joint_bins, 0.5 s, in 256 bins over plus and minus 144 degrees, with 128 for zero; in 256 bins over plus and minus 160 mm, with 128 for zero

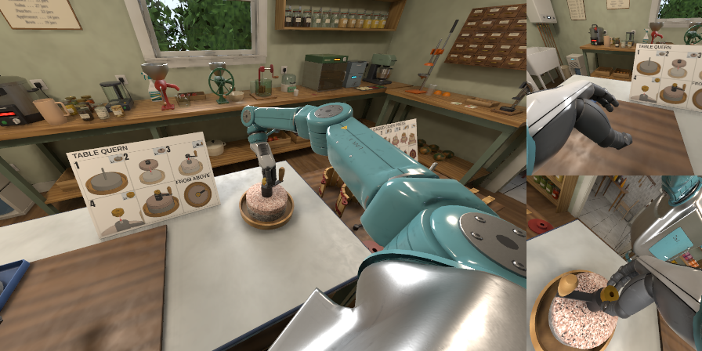R joints 100 42 -111 48 123 -111 -149, 474 -399 147, 0 0 -100, -90 44 0, 28, tips 15 25 124, 24 68 125, 7 69 125. L joints 75 73 -76 123 -126 42 -90, 505 221 198, 16 -62 -77, -97 -25 0, 58, tips 15 -10 125, 24 -83 126, 6 -83 125. Torso joints 345. Base. Head -42 38. Camera 120 -58 553, 58 -53 -62, -67 -74 0

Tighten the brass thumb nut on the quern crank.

130 144 129 143 138 152 169 35 128 129 128 128 128 128 128 128 128 128 128 128 128 128 128 128 153 128 128 128 128 128 128 128 128 128 128 128 128 128 128 128
